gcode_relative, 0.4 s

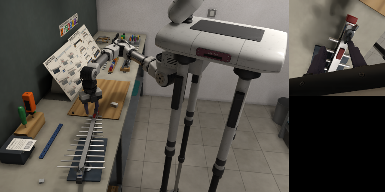R 544 278 137, 0 0 -100, -48 -88 0, 45. Base. Camera -182 1115 917, 38 -76 -53, -88 -47 4

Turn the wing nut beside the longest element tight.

G91 G1 X28.2 Y-9.1 Z-0.2 A-0.1 B0.0 C10.9 S44.1
